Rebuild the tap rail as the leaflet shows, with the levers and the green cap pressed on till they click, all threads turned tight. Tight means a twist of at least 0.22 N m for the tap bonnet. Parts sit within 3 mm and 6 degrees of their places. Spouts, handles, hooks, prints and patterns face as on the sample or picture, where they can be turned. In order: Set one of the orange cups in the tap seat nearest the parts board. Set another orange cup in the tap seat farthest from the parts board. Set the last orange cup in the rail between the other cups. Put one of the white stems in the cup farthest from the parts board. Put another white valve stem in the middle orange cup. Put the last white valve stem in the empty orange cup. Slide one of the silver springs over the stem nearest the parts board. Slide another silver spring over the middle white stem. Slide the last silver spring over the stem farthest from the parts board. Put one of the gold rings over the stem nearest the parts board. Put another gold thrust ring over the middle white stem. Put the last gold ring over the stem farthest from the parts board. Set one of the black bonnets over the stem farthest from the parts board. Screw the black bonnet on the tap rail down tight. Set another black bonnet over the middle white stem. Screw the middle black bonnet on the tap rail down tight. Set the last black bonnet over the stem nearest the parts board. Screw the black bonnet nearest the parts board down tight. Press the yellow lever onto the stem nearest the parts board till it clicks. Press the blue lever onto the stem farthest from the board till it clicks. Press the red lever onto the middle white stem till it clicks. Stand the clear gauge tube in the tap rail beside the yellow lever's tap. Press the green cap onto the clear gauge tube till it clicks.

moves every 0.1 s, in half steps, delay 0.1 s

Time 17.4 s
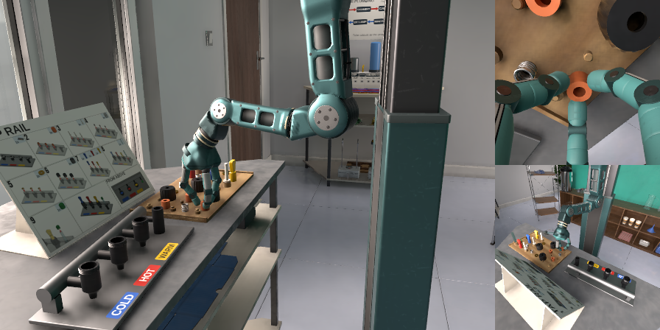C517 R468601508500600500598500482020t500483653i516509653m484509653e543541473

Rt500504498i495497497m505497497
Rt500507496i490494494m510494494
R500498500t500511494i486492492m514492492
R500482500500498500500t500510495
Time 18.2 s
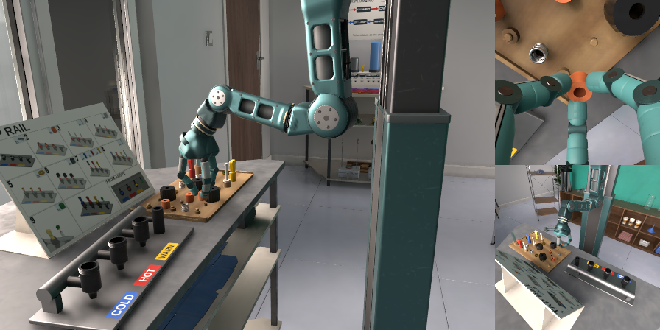C517 R466590504500600501600500493017t500485652i515509652m485509652e542541474

R461460426498474501500
R455474420498472501500
R456482417499472498500
R455484415499472498500
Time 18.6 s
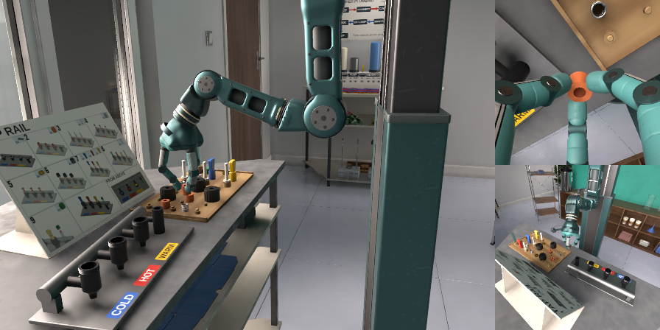C517 R457583487500600501599500513017t500485652i515509652m485509652e537542478

R455482415498472501500
R455482415498472501500
R456484417498472501500
R455482420498474501500
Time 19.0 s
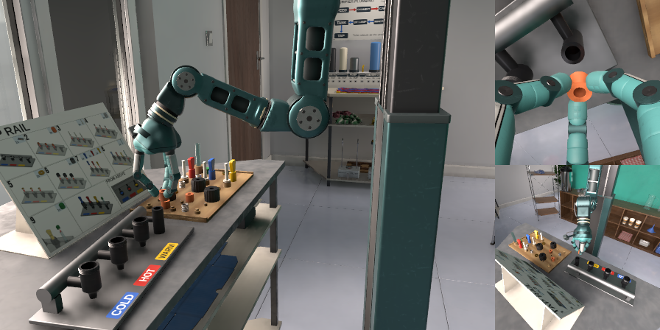C517 R447579468500600501594500534017t500485652i515509652m485509652e526542479

R460484424497476499500
R468488440497480499500
R479492459498486501500
R490494481
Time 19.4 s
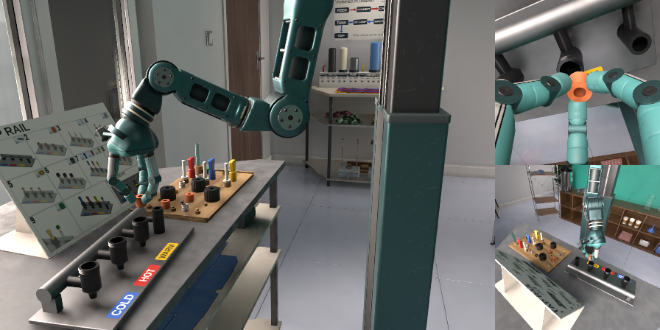C517 R440577455500600500588500548017t500485652i515509652m485509652e516541476

R497496495500498500500
hold
hold
R503514501
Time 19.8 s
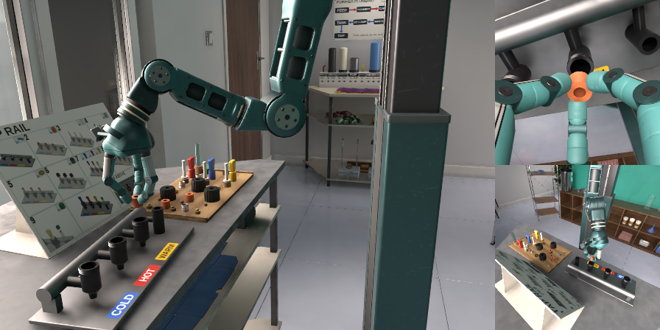C517 R439576454500600500587500549017t500485652i515509652m485509652e516540476

R505526502
R504530503
R501526502
R500522500
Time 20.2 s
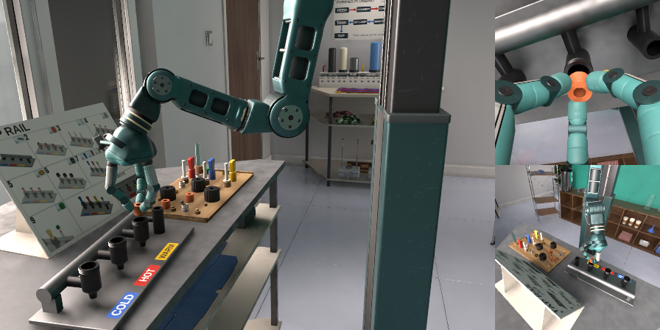C517 R440582454500600500587500549017t500485652i515509652m485509652e518541476

R499516498
R500514500
R500514500
hold
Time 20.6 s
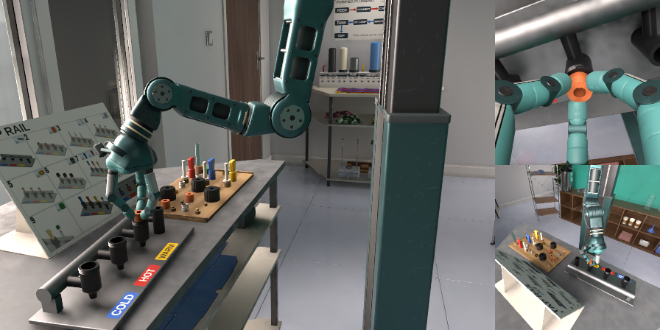C517 R440586454500600500587500549017t500485652i515509652m485509652e518541476

hold
hold
R500500500t500504498i493496497m506497497
Rt500499500i499500500m501500500
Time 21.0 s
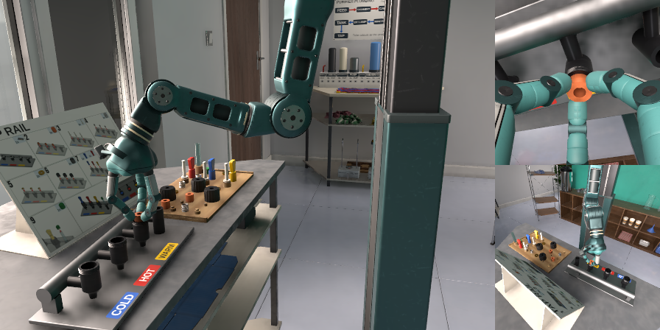C517 R440586454500600500587500549017t500485652i515509652m485509652e519541476

Ri501500500m499500500
Rt500499500i501501500m499501500
Rt500498500i502501500m498501500
Rt500497500i502501500m498501500
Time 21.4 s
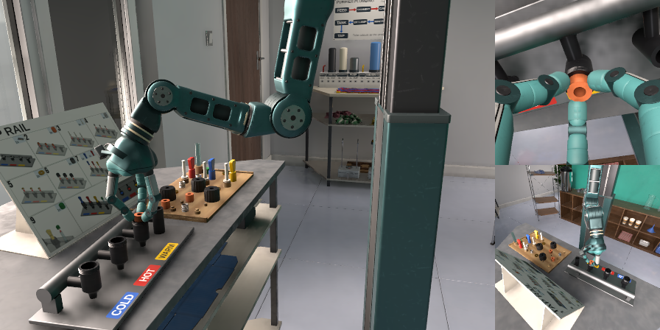C517 R440586454500600500587500549021t500483652i517510652m483510652e519541476

Rt500496500i503502500m497502500
Rt500496500
Rt500496500
hold
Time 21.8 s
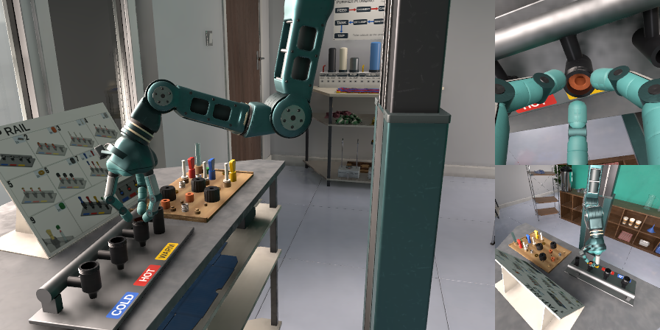C517 R440586454500600500587500549029t500478652i520512652m481511652e519541476

R501488502500498500500t500497500i502501500m498501500
R501466506500492500500m498501500
R500462530500482500500
R501474565499472498500
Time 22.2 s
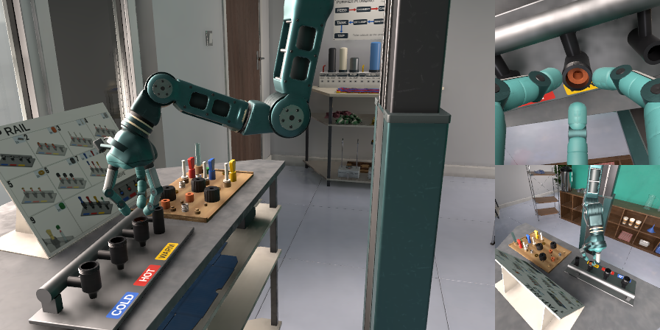C517 R440581457500600500584500555033t500475652i521512652m479512652e518541477

R503494591499466498500
R503512605500462500500
R503522605500462500500
R503524605500462500500
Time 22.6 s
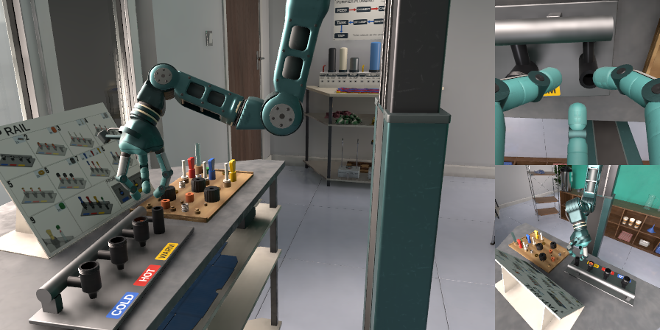C517 R441582478500600499566500575033t500475652i522513652m479512652e515540482

R503524605502462499500
R500524604503462501500
R502524603501462502500
R502524603500462500500
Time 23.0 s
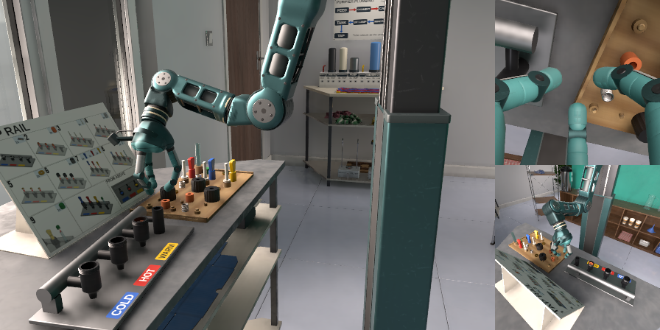C517 R442587501500600500542500591033t500475652i522513652m479512652e509538490

R502526585500468500500
R500532552502476499500
R501528524502484499500
hold
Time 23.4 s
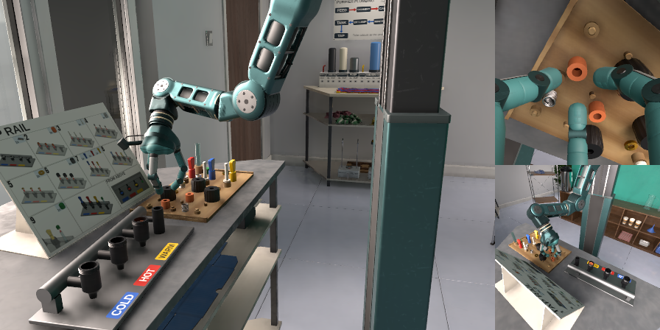C517 R442594514500600499524501597033t500475652i522513652m479512652e502535497

R500502500
hold
hold
R500508496
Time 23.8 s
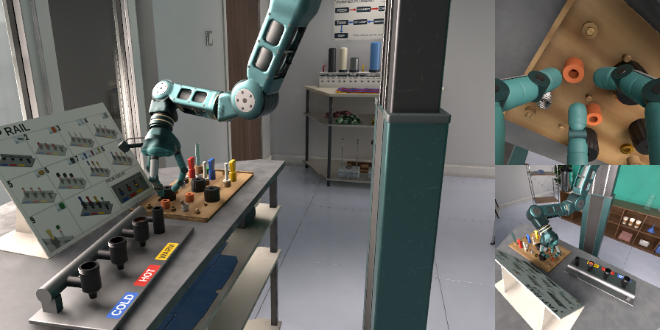C517 R442594514500600500523500597033t500475652i522513652m479512652e502535497

R500518491
R501526493
R501530497
R500526500
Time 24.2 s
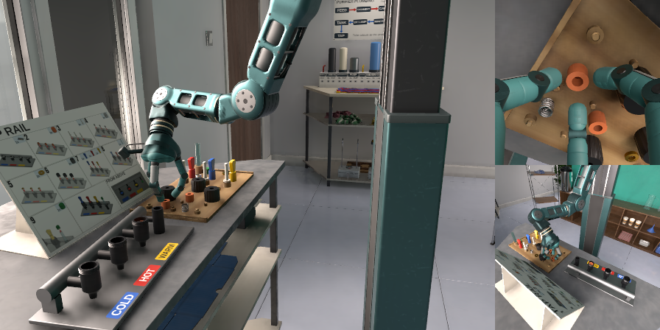C517 R442599513500600500523500597033t500475652i522513652m479512652e502535497

R498516501501500502500
R500508500
hold
R500500500
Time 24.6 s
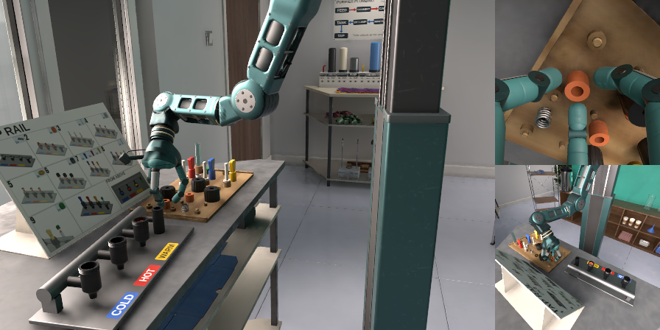C517 R442602513500600500523500597033t500475652i522513652m479512652e502535497

Rt500502500i498499500m502499500
Rt500504500i496497500m504498500
hold
Rt500504500i496497500m504498500
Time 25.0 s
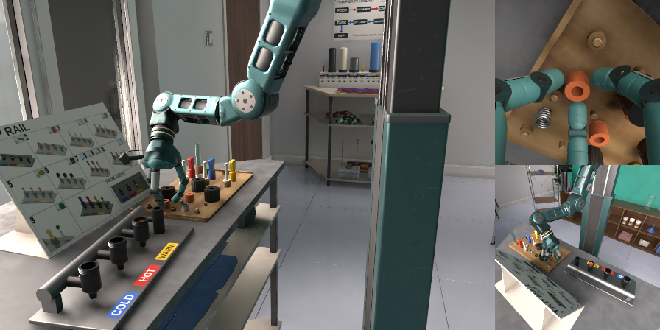C517 R442602513500600500523500597027t500478652i519511653m481511652e502535497

Rt500504500i495497500m504498500
Rt500504500m504498500
Rt500504500i495497500m504498500
Rt500501500i498499499m501499499
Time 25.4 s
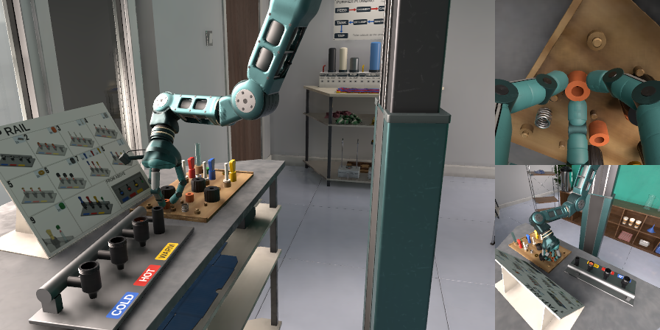C517 R442601513500600500523500597020t500482652i515509653m484509653e502535497

Rt500504498i493496496m506496497
Rt500508496i488493493m511494494
R500496500t500510495i486492492m514492493
R499476498
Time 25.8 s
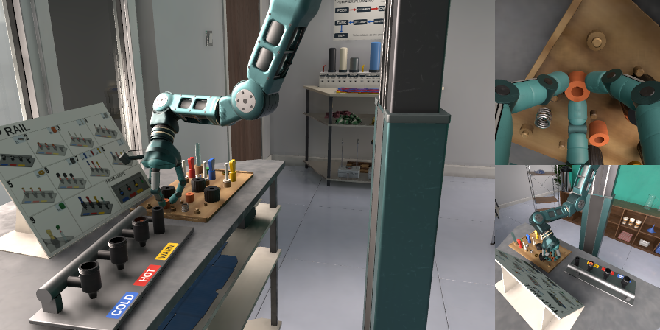C517 R442601513500600500523500597017t500483652i514508652m485508652e502535497

R499454494m512493493
R498434474
R496422450500502500500
R491436423
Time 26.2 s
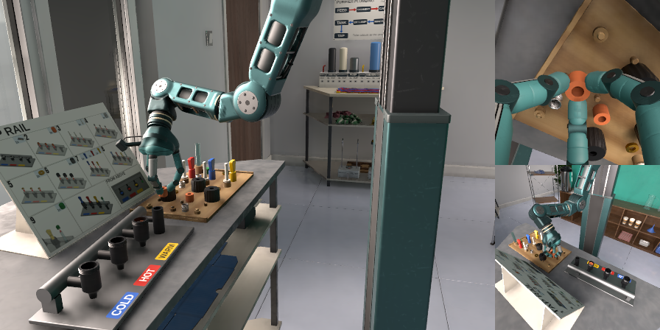C517 R441588508499600500524500597017t500483652i514508652m486508652e504536494

R488458405499502498500
R487474394499502498500
R488484391
R488488391498502501500
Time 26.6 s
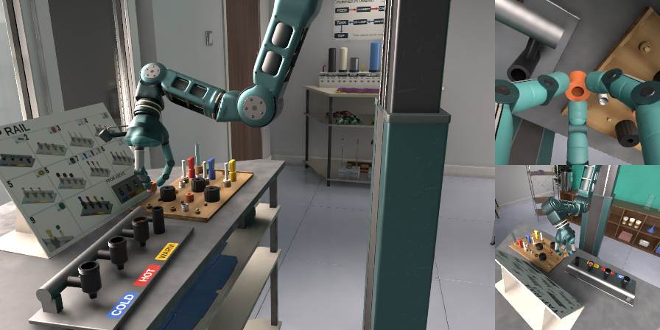C517 R439581485500600501525499597017t500483652i514508652m486508652e505537486

R488490391498502501500
R488490391
R486488392500502500500
R486488392
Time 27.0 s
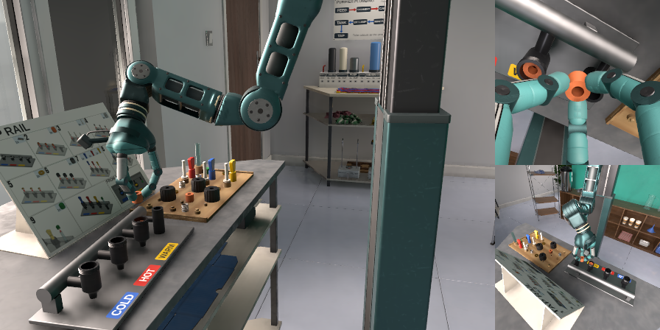C517 R436578461500600501526499596017t500483652i514508652m486508652e504537479

R489488393498502501500
R489488393
R488488391498502501500
R486488392498502501500
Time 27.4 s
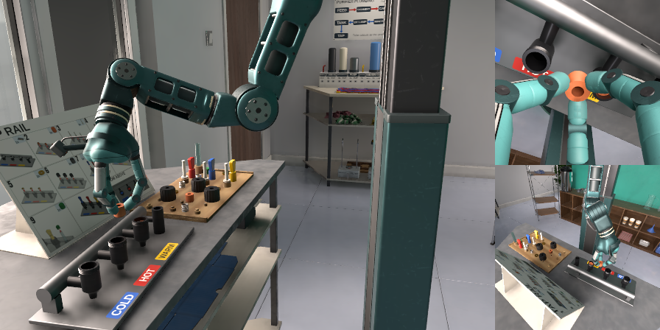C517 R433576437500600501528499596017t500483652i514508652m486508652e499535470

R487488394498502501500
R487488394498502501500
R488492400
R493506427
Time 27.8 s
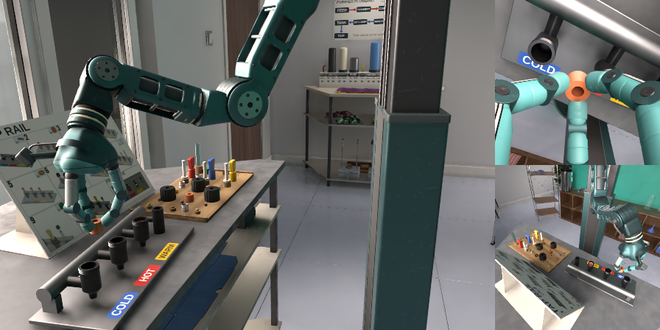C517 R430574414500600500529500596017t500483652i514508652m486508652e493530460

R495518457500502500500
R498516483
R500506496498500501500
hold
